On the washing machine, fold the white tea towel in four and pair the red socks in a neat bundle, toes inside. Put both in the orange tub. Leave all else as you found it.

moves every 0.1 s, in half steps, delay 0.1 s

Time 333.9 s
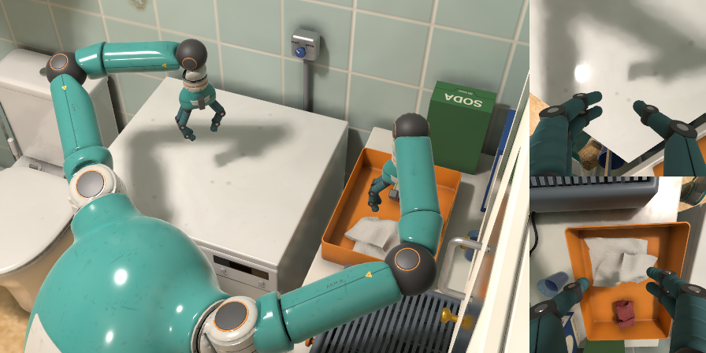C547 R570795499500600500407500537080t500451646i512548647m488548646e561754427 L455798569500600500594499535043t500530646i512470646m488471647e380748566

R504500496t500506500i500494500m500493500 L521502488500498500500
R508498493t500512500i500489500m500488500 L544502473500494500500
R511498489i500489500m500488500 L571504457500492500500
R515498485t500509500i500488500m500488500 L590506447500490500500
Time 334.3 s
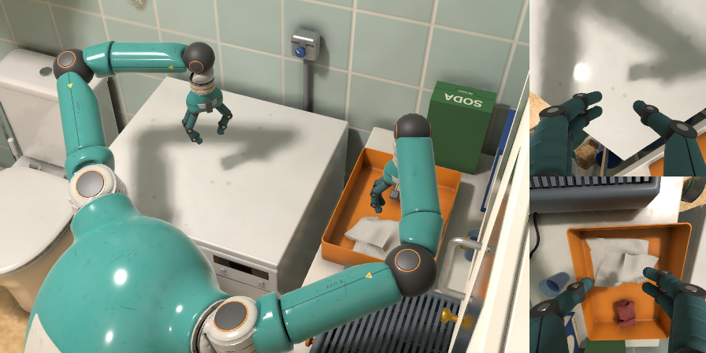C547 R571795498500600500407500537064t500459646i512541647m488540646e562754426 L461798565500600500592500538042t500530646i512470646m488471647e385747568

R517498481t500502500i500498500m500498500 L604508438500488500500e611476506
R517496481t500513497i500490498m500490498 L611508432500486500500
R517496481t500505500i500495500m500496500 L615506430500486500500
R519498481t500504500 L613508432498486500500
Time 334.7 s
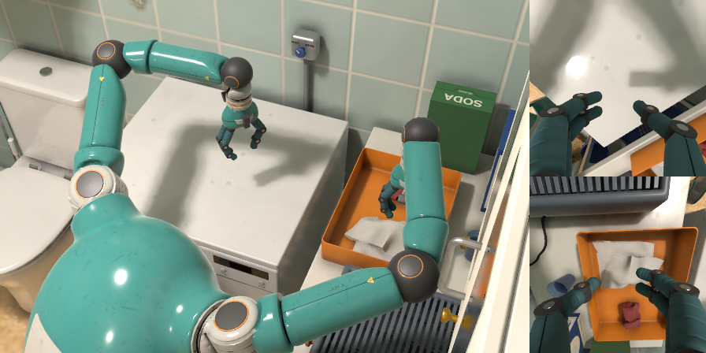C547 R574794494500600500407500537044t500469644i512531646m488530646e562754423 L484800551500600501589500546042t500530646i512470646m488471647e408743569

R515498485t500509499i500492499m500493500 L613508432498486498500
R511498487t500500501i500499500m500500501 L613508430500486498500e617492458
R511498487i500501500 L611508432500486498500e615494448
R513496485 L612508434500486498500e612502440
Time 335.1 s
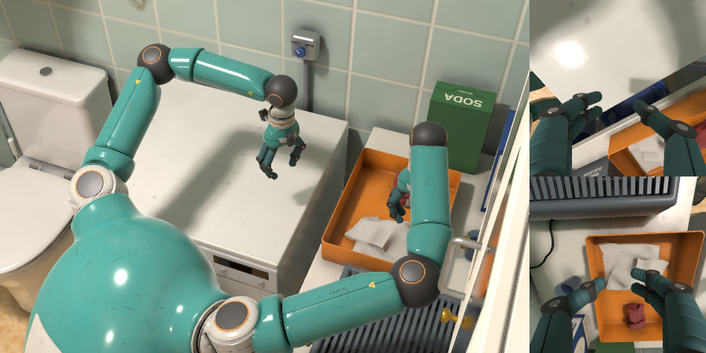C547 R577794491500600500407500537037t500473645i512526646m488527647e563754420 L509802537499600500583500556042t500530646i512470646m488471647e435741563

R515496485t500498500m500501500 L600510441500486500500
R515500485 L588514446502488500500
R513498483 L583518450502492500500
R513498483 L581524450502494502500
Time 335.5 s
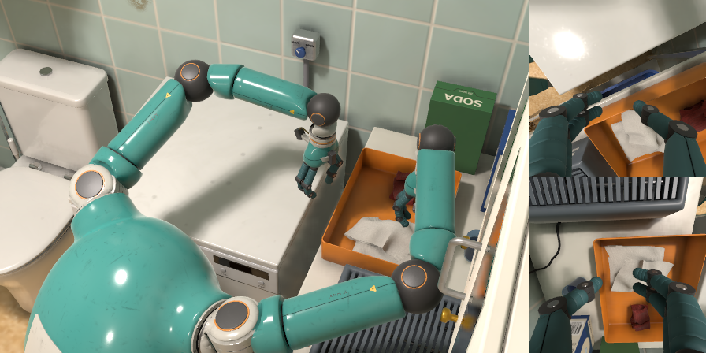C547 R581793487500600500407500537042t500470646i512529646m488529647e563754417 L532805523499600501577501564042t500530646i512470646m488471647e462744546

R517498483 L577530452504494502500
R519498481 L573530455504492502500
R515498483 L558524464504492502500
R509500489 L540516475
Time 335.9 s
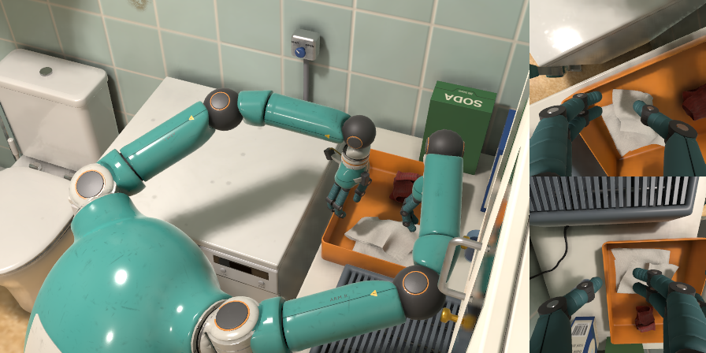C547 R584793483500600500407500537042t500470646i512529646m488529647e563754415 L546810514496600503574501567042t500530646i512470646m488471647e474750532

R504500496 L521508488
hold
R500500500
hold
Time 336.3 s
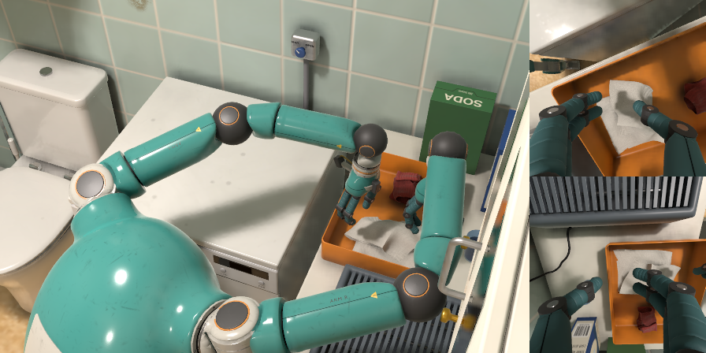C547 R585793483500600500407500537042t500470646i512529646m488529647e564754414 L550812512496600504573500568042t500530646i512470646m488471647e479753525

L500504500
L500522502502498500500
L498544504502498502500
L498560502502498502500
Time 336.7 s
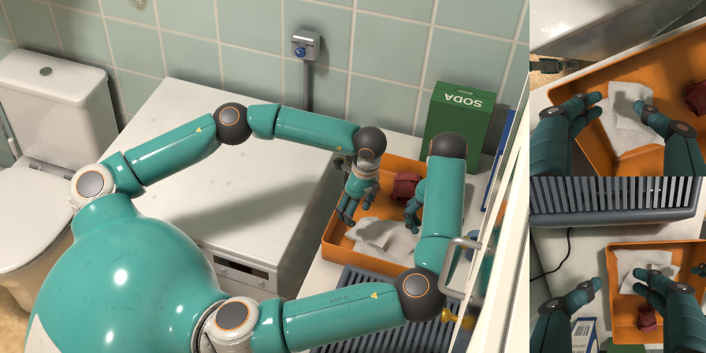C547 R585793482500600500407500537042t500470646i512529646m488529647e564754414 L549817512496600505573500569042t500530646i512470646m488471647e479755525

L500566502502496502500
L500556502502498502500
L500540500
L500528500502500500500
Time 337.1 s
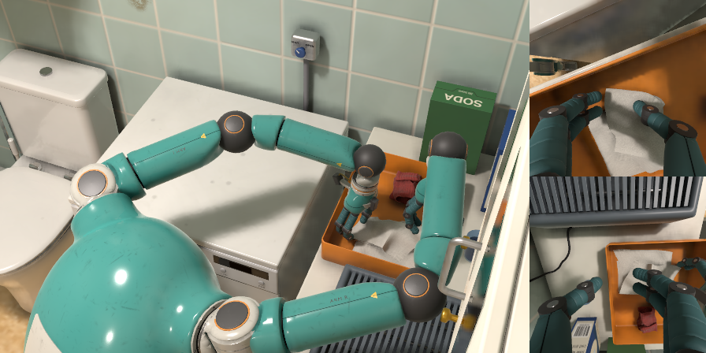C547 R585793482500600500407500537042t500470646i512529646m488529647e564754414 L549827513494600506572500570042t500530646i512470646m488471647e480761526

L500526500
L500518500
hold
hold
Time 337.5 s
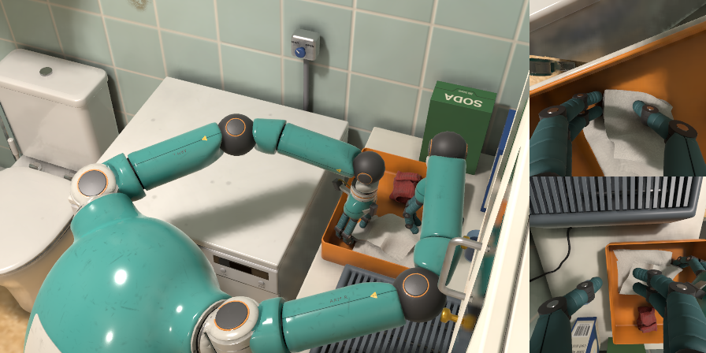C547 R585793482500600500407500537042t500470646i512529646m488529647e564754414 L550831513495600507572499570042t500530645i512470646m488471647e481763526

hold
Lt500496500i500504500m500504500
L498508500t500495500i500505500m500505500
hold
Lt500495500i500505500m500505500
Lt500495500i500505500m500505500
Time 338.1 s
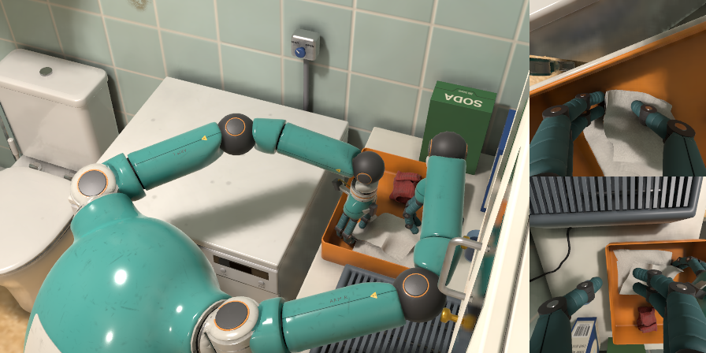C547 R585793482500600500407500537042t500470646i512529646m488529647e564754414 L550831513495600507572499570035t500527645i512475646m488474646e480763526

Li500505500m500505500
Lt500496500i500505500m500505500
Lt500496500i500505500m500505500
Lt500496500i500505500m500505500
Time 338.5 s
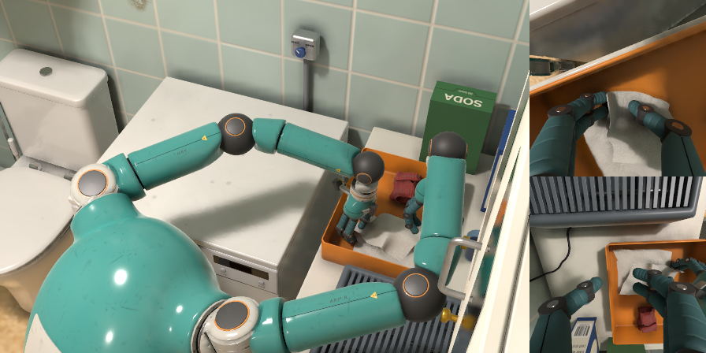C547 R585793482500600500407500537042t500470646i512529646m488529647e564754414 L550831513495600507572498570026t500523645i512480646m488479646e480763526

Lt500496500i500505500m500505500
Lt500496500i500505500m500505500
Lt500496500i500505500m500505500
Lt500501500i500505500m500505500
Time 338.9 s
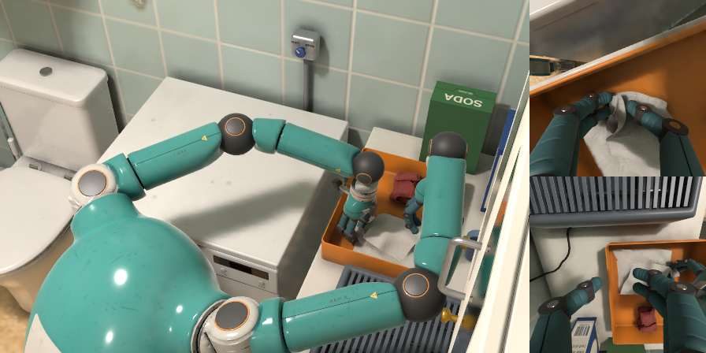C547 R585793482500600500407500537042t500470646i512529646m488529647e564754414 L550831513495600507572498570018t500520645i512486647m488484647e480763526

Li500505500m500505500
Lt500501500i500506500m500506500
L500510500i500506500m500506500
Lt500501500i500506499m500506499
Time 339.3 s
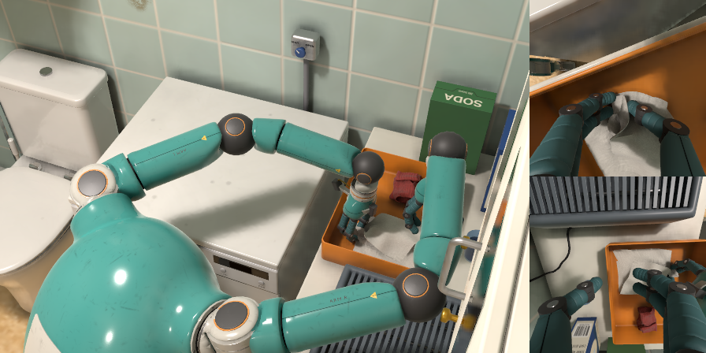C547 R585793482500600500407500537042t500470646i512529646m488529647e564754414 L549831512495600507572499570015t500522645i512491647m488487647e480763526

Li500507499m500507499
Li500507499m500507499
hold
Lt500500501m500507499
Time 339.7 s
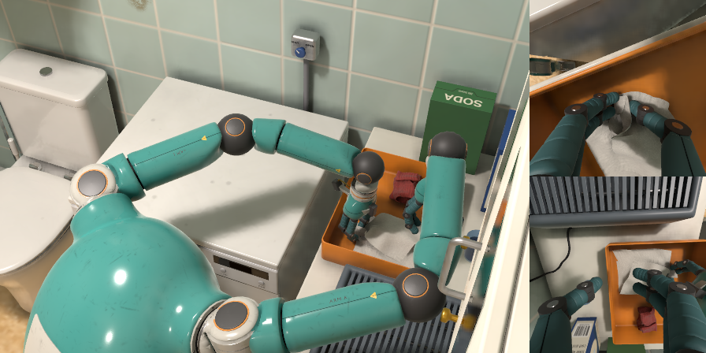C547 R585793482500600500407500537042t500470646i512529646m488529647e564754414 L549831512495600506572499570014t500524645i512495647m488490647e480763526

Lm500507499
Lm500507499
Lt500499500m500507499
Lt500488496i500510495m500510495
Lt500476490i500518490m500518490
Lt500467484i500525485m500525485
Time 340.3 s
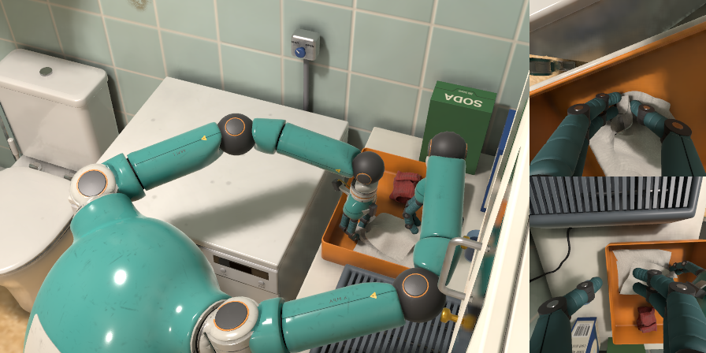C547 R585793482500600500407500537042t500470646i512529646m488529647e564754414 L549831512495600507572499570010t500524646i512498647m488495647e480763526

Lt500473486i500521487m500521487
Lt500474487
Lm500520488
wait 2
L502490502
L506474504
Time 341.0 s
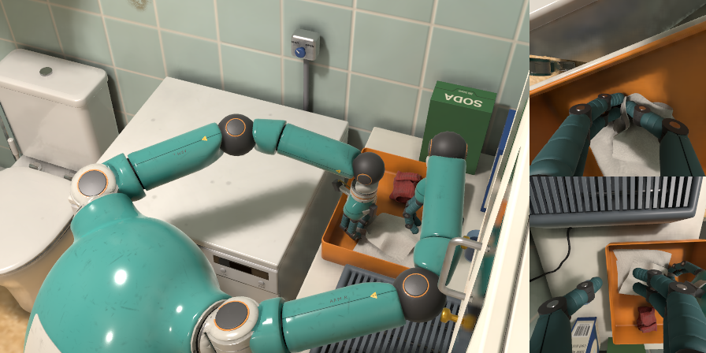C547 R585793482500600500407500537042t500470646i512529646m488529647e564754414 L549831513495600507572499570000t500517643i512501645m488499645e481763526

L510458505i500522487
L511454507498498500500
L513452513496492498500
L515454519496486496500m500519489
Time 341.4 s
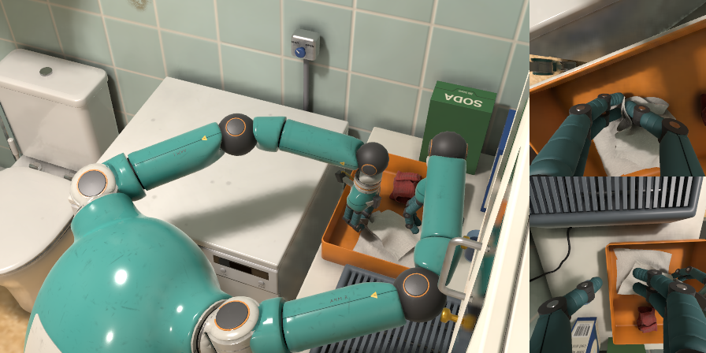C547 R585793482500600500407500537042t500470646i512529646m488529647e564754414 L551824514494600506571500570000t500517643i512501646m488500644e481761523

L515462519496486494500
L511472515498490496500
L507484510498494498500
hold
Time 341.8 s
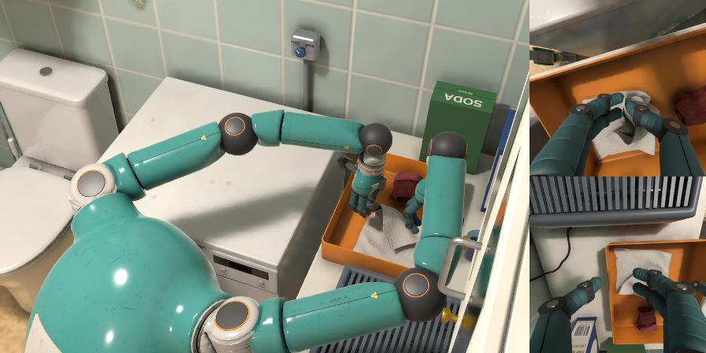C547 R585793482500600500407500537042t500470646i512529646m488529647e564754414 L554815518497600503564500577000t500517643i512500646m488500644e482759521

L500502500
hold
hold
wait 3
R486506507 L503486514500490494500
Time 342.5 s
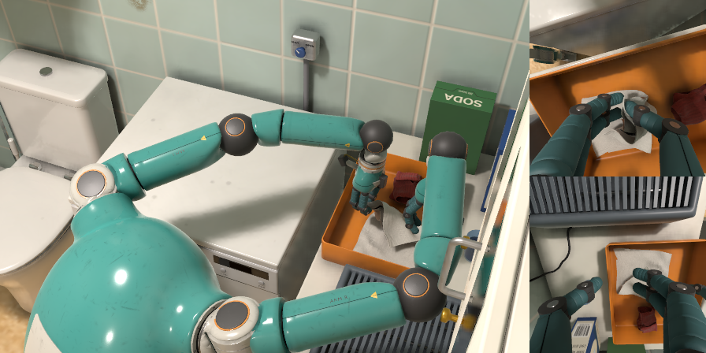C547 R585793482500600500407500537042t500470646i512529646m488529647e564754414 L554815518497600502564500577000t500517643i512500646m488500644e481759521

R473510516 L508472529499480488500
R458516525e499498508 L509464543499474484500
R450522530 L509468547499470484500
R448528530 L512476549499468484500
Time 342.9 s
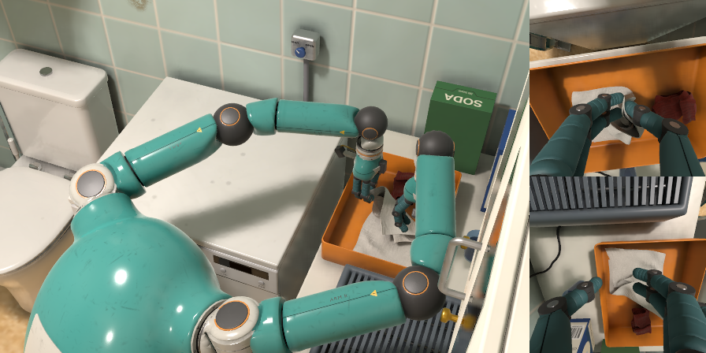C547 R577796487500600500407500537042t500470646i512529646m488529647e563754416 L556809526507600502549495587000t500517643i512501646m488501644e478754528

R448534530 L513488547499470486500
R444538534 L513496543499472488500
R439542538 L511504537499476490500
R439544538 L508508531499478490500
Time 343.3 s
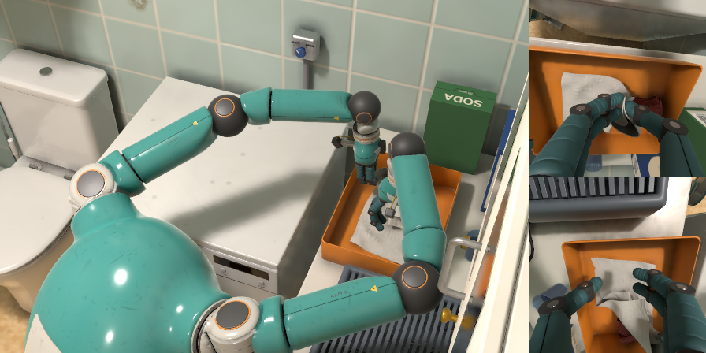C547 R565804494500600500407500537042t500470646i512529646m488529647e564758421 L559807535516599504529492595000t500517643i512501646m488501644e475754532

R442542536e498508530 L508510529499480492500
R456532527 L506506524500484494500
R469520518502500500500 L505506516502490496500
R485510509
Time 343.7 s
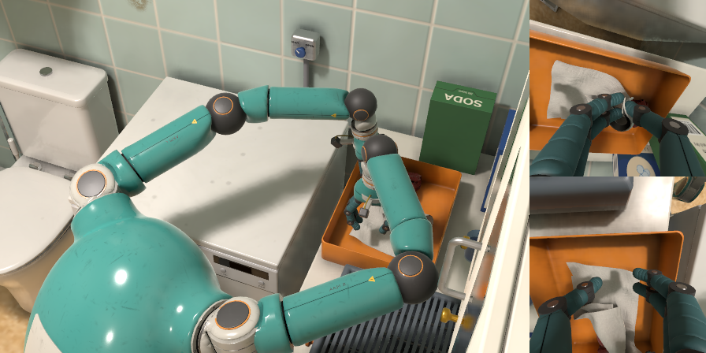C547 R555811501500600500407500537042t500470646i512529646m488529647e563759427 L561809540520598506517491598000t500517643i512501646m488501644e474755534

L500502502500498498500
L500500500
L500500500500500500500
hold
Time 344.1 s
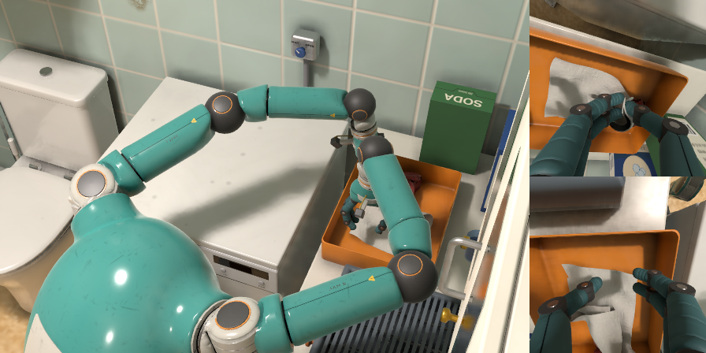C547 R554812501500600500407500537042t500470646i512529646m488529647e563760427 L561809541521598506516490598000t500517643i512501646m488501644e474755535

hold
hold
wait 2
R500502502500486500500 L502500504500498500500
R498502506500470500500 L503502508
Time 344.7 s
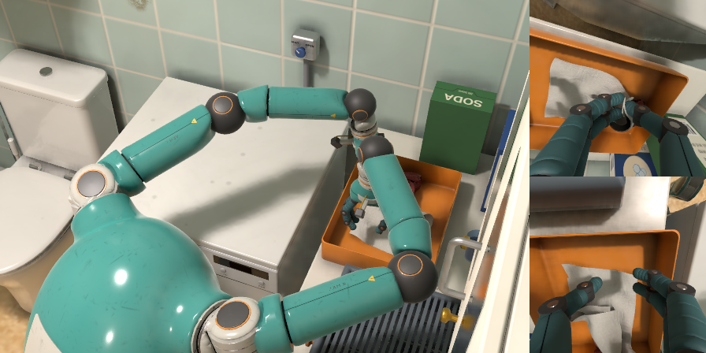C547 R554812501500600500407500537042t500470646i512529646m488529647e563760427 L561809541520598506516490598000t500517643i512501646m488501644e474755535

R497502510500456500500 L505506512500496498500
R499502512500448500500 L505506514500494496500
R499506512500444500500 L505506514
R499508512500442500500 L505506514500496498500
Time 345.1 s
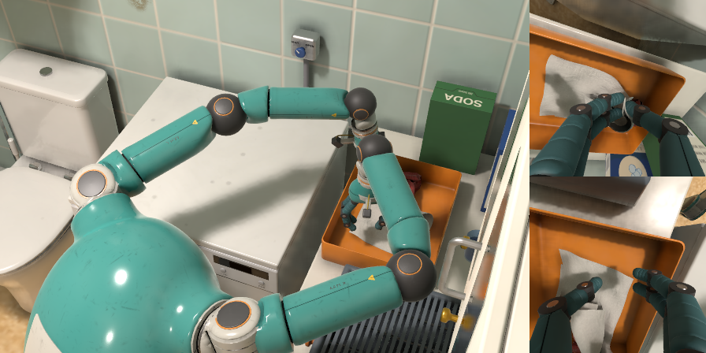C547 R554812503500600501400500508042t500470646i512529646m488529647e563761429 L562810543522597507513490599000t500517643i512501646m488501644e474756535

R499508512502442500500e499504508 L507508514500494498500
R499508512502442500500e498502506 L507508514500494498500
R499510514502444502500 L505510514500494496500
R499516516500444502500 L505510518502492494500
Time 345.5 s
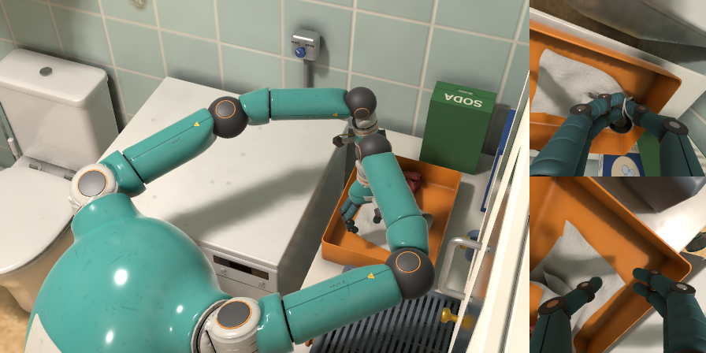C547 R553814506500600501408500461042t500470646i512529646m488529647e562763432 L563812546523597507509490599000t500517643i512501646m488501644e475758534

R499520520500442502500 L507512520502492494500
R500524524502444502500 L507514518500494494500
R500524522502452500500 L507512514500494496500
R501518516502464500500 L505508510500496496500
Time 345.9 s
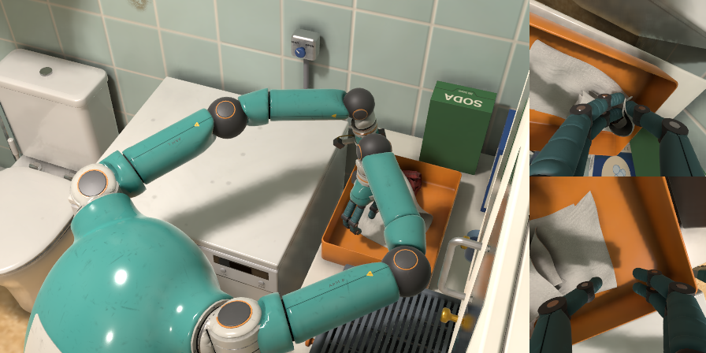C547 R553819510497600502432499427042t500470646i512529646m488529647e562767436 L564814550527596509503490599000t500517643i512501646m488501644e475760536

R501510508500480500500 L502504504
R500504502500494500500
hold
hold
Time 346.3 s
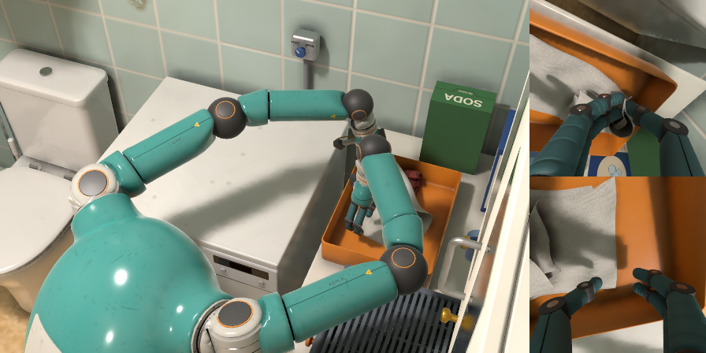C547 R553820512497600501442500419042t500470646i512529646m488529647e561768437 L565815551528596509502490599000t500517643i512501646m488501644e474760536

hold
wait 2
R499510520502504502500
R499522538502506504500e488508531
R499534538502504502500
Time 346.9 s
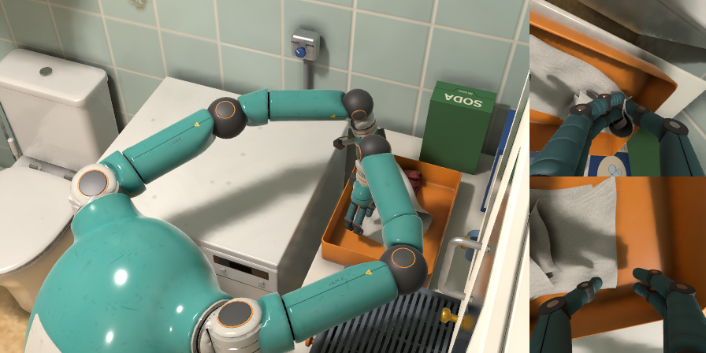C547 R553821513497600502440500420042t500470646i512529646m488529647e561769438 L565815551528596509502490599000t500517643i512501646m488501644e474760536

R500538526502502500500
R501538514
R500528504
R500518500
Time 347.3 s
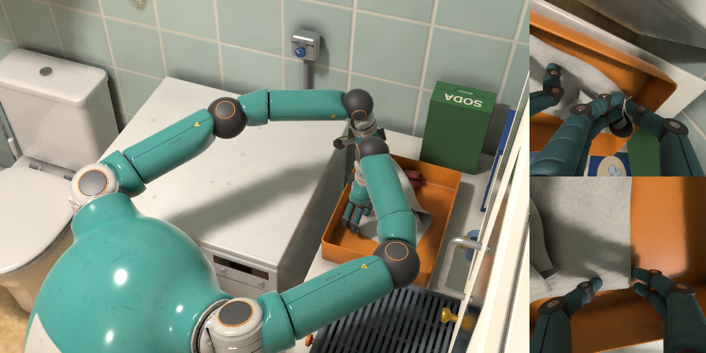C547 R553829520496600503439500421042t500470646i512529646m488529647e559773443 L565815551528596509502490599000t500517643i512501646m488501644e474760536

hold
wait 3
Rt500501500m500499500
R500506500t500505500i500496501m500495500
R500508500
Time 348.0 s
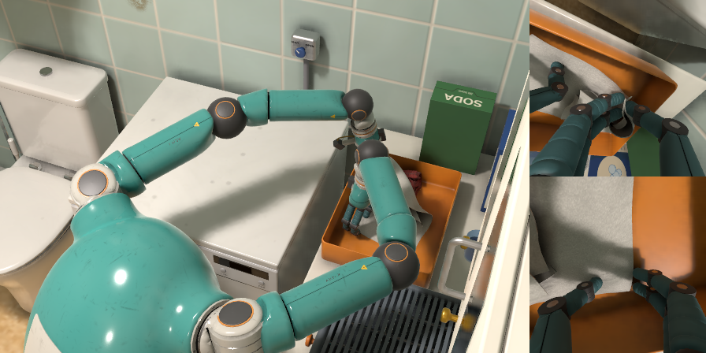C547 R553830520496600503439500421041t500470645i512529646m488528647e559773443 L565815551528596509502490599000t500517643i512501646m488501644e474760536

Rt500505500m500495500
Rt500505500i500495500m500494500
Rt500505500i500495500m500494500
Rt500505500m500494500
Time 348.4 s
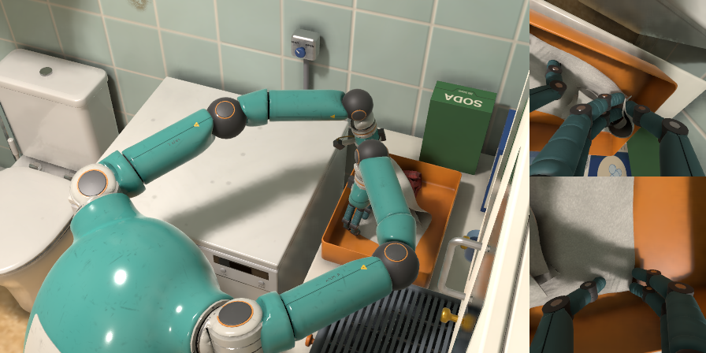C547 R553830519496600503439500421033t500475645i512527647m488523647e559773443 L565815551528596509502490599000t500517643i512501646m488500644e474760536

Rt500505500i500495500m500494500
Rt500505500i500495500m500494500
Rt500505500i500495500m500494499
Rt500505500i500495500m500493499
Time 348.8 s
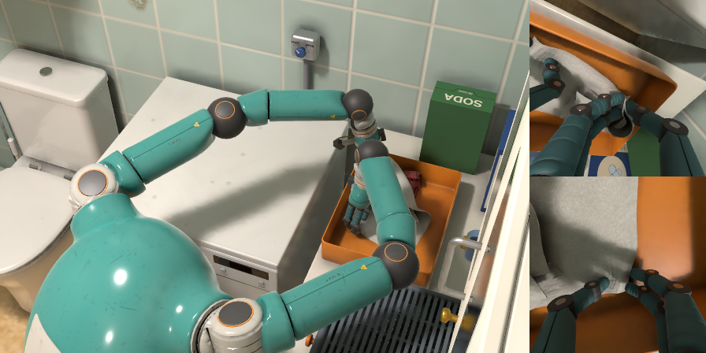C547 R553830520496600503439500421022t500481645i512523646m488516647e559773443 L565815551528596509502490599000t500517643i512501646m488500644e474760536

Rt500505500i500495500
R500510498t500501500m500494500
Rt500499500i500496501m500494500
Ri500496500m500493499
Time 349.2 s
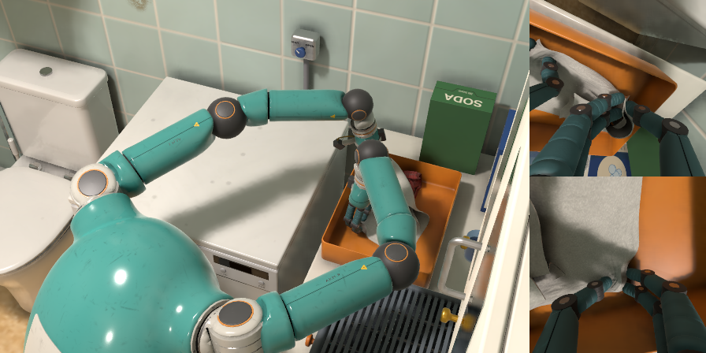C547 R553830520496600504439501421016t500483646i512519646m488513648e559773443 L565815551528596509502490599000t500517643i512501646m488500645e474760536

Ri500495500m500492499
Ri500495500m500492499
Ri500495500m500498499
Ri500495500
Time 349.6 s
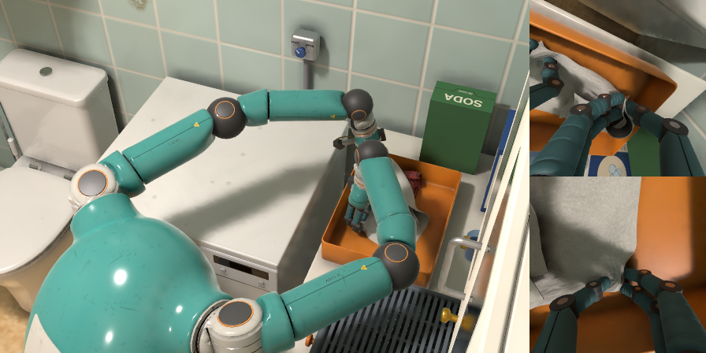C547 R553830520496600504439500421013t500481646i512515647m488508648e559773443 L565815551528596509502490599000t500517643i512501646m488500645e474760536

Ri500495500
Ri500495500
Ri500495500
Ri500495500
Ri500494500
hold
Ri500494500
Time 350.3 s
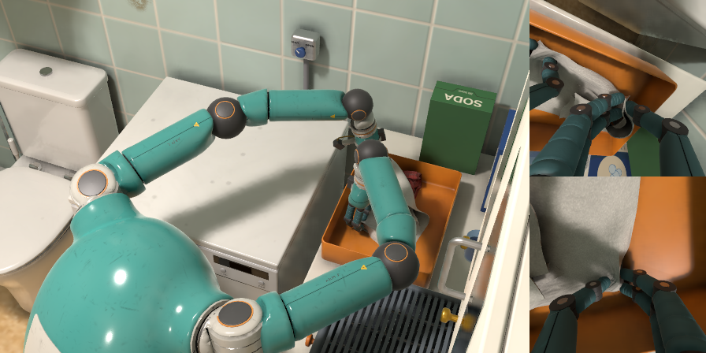C547 R553830519496600503439500421011t500481646i512510647m488509647e559773443 L565815551528596509502490599000t500517643i512501646m488500645e474760536

Ri500494499
hold
Ri500494500
hold
Ri500494500
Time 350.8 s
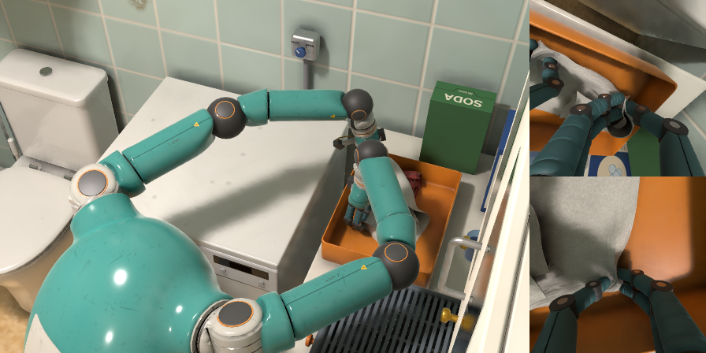C547 R553830519496600503439500421010t500481646i512506647m488509647e559773443 L565815551528596509502490599000t500517643i512501646m488500645e474760536

Rt500505498i500497498m500496498
Rt500517493i500488494m500487494
Rt500528486i500481489m500479490
R502510500t500530483i500477486m500478488
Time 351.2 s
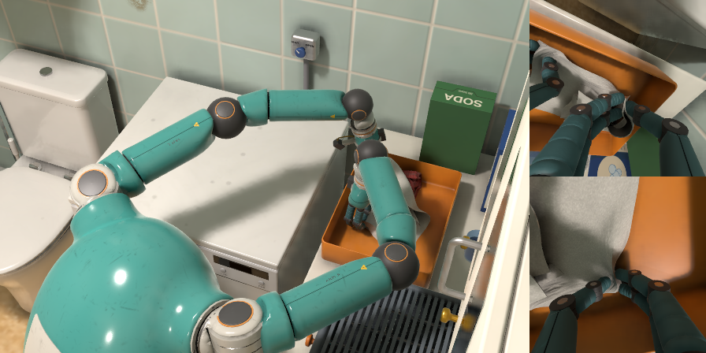C547 R553830520496600504439500421004t500483645i512504646m488506645e559773443 L565815551528596509502490599000t500517643i512501646m488500644e474760536

Ri500478488m500482490
Rt500527485
Ri500479488
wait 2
R500494496498504502500 L500492502500496500500
R497476490498506502500 L500478502
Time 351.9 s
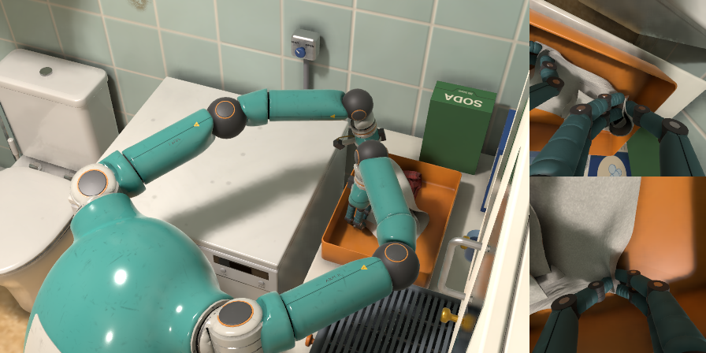C547 R553830520496600504439501421000t500486644i512502645m488503644e559773443 L565815551528596509502490599000t500517643i512501646m488500645e474760536

R493458488500506500500 L500466500500494498500
R491450489500506500500 L500462498500494498500
R491450487500508500500 L498464500500494498500
R491450487498510500500e499466492 L498466500500494498500
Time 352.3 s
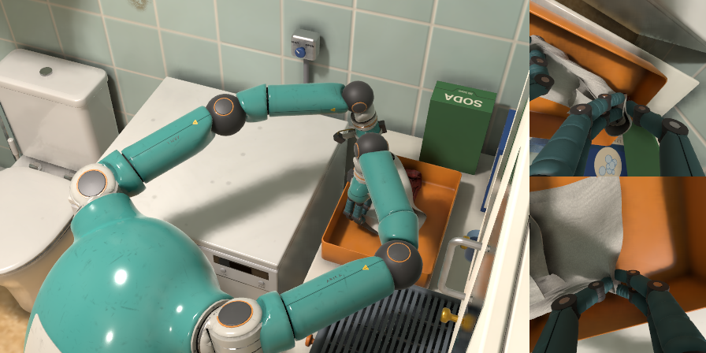C547 R552822517496600504435500424000t500486644i512502645m488503644e560770441 L565808551528595510497490599000t500517643i512501646m488500645e474757535

R489442481498514498500 L494464500498490496500
R482432477496518498500 L492458501498486494500
R480428471496520496500 L490452499498486494500
R480424471496520496500 L490446499496486496500
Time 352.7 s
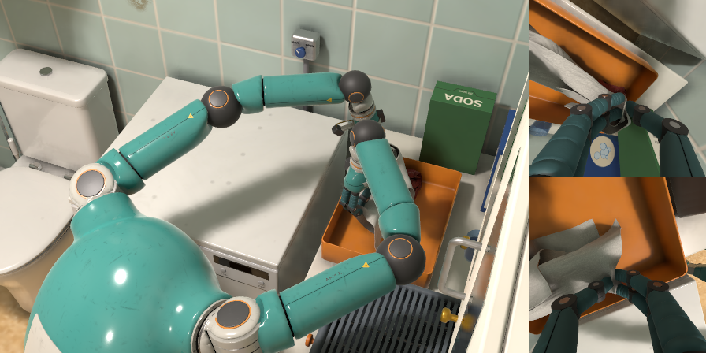C547 R548807512498600502425500434000t500486644i512502645m488503644e560760438 L563798551531594512488492599000t500517643i512502645m488500645e471750537

R478422473496518498500 L490442499496486496500
R478422475496518498500e489454491 L488442501496486496500
R478422479498518498500e487450493 L486442499496486496500t500476487m500518489e486468497
R477422484498516500500e481442491 L484442499496484496500e486464495
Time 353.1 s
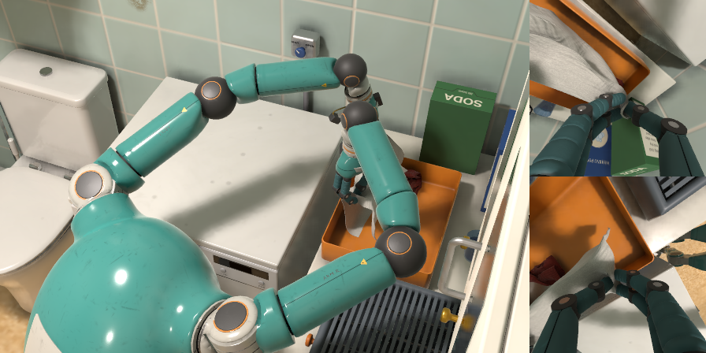C547 R544792507500600500418500443000t500486644i512501645m488503644e558753436 L561787550532594511479495598000t500515643i512503645m488502644e469745537

R477420486498516502500e477436492 L484438501498484496500
R479426485498516500500e475438490 L482442503496484496500
R483436487500514500500e479452491 L486450503498488498500
R487452491500510500500e486470495 L490462505498490498500
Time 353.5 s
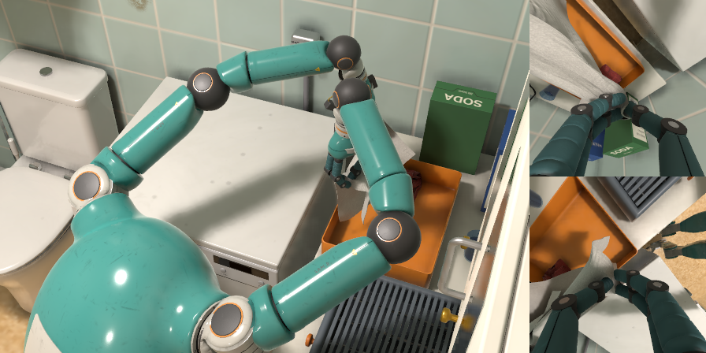C547 R540775504500600500412500453000t500486644i512501645m488503644e554740435 L558774550533594512468499595000t500515643i512503645m488502644e466738535

R493478492498506502500 L496482504
hold
R500502498
L501500508
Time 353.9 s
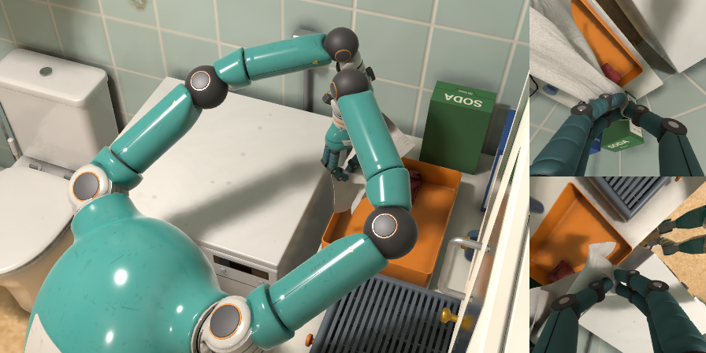C547 R538770504499600500410500456000t500486644i512501645m488503644e552736434 L557770549533594512465500594000t500515643i512503645m488502644e466736534

hold
R500502498
hold
hold
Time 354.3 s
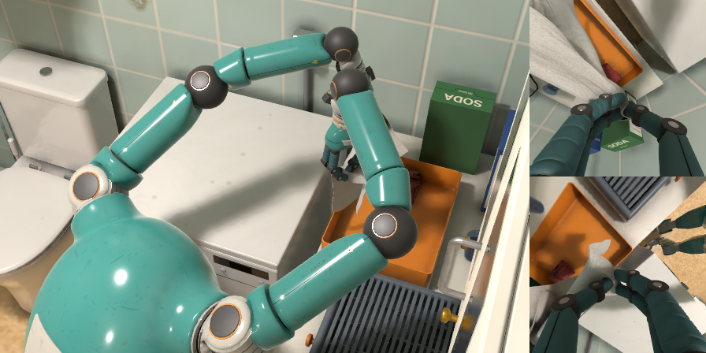C547 R538770504499600500410500456000t500486644i512501645m488503644e552736434 L556770549533594512465500594000t500515643i512503645m488502644e466736534

hold
hold
hold
hold
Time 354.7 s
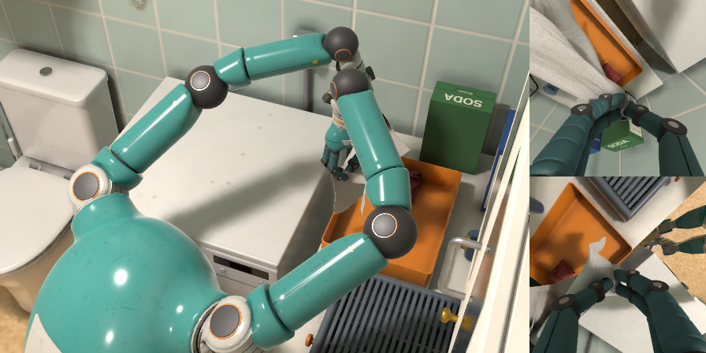C547 R538770504499600500410500456000t500486644i512501645m488503644e552736434 L556770549533594512465500594000t500515643i512503645m488502644e466736534

hold
hold
hold
hold
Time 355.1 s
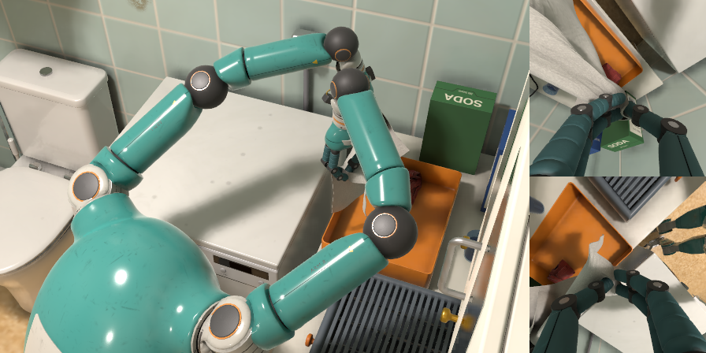C547 R538770504499600500410500456000t500486644i512501645m488503644e552736434 L556770549533594512465500594000t500515643i512503645m488502644e466736534

hold
hold
hold
hold
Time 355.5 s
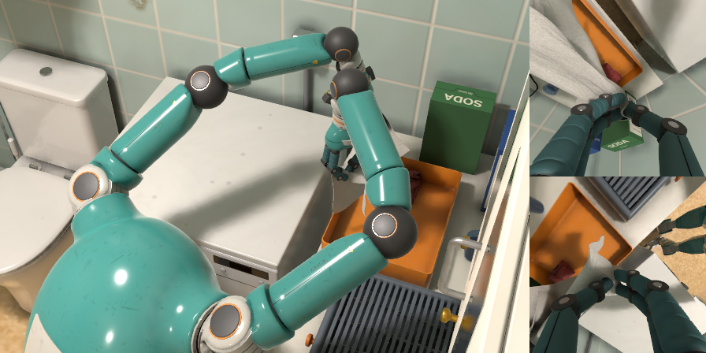C547 R538770504499600500410500456000t500486644i512501645m488503644e552736434 L556770549533594512465500594000t500515643i512503645m488502644e466736534

hold
hold
hold
hold
